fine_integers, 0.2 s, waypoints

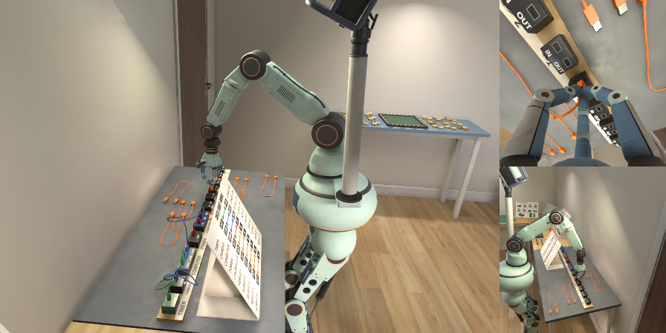R 468 -132 75, 0 1 -100, 49 -87 0, 1, tips 0 -11 145, 5 3 143, -6 5 143. Base. Camera 201 1372 843, 6 -91 -41, -100 -8 4
46772,-13164,7523,-30346,-7907,-52,61,0,-1063,14492,541,321,14309,-637,484,14332,0,0,0

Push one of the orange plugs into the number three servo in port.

46817,-13233,8129,-30358,-7918,-38,249,0,-1418,14497,1092,618,14410,-1091,634,14386,0,3,0
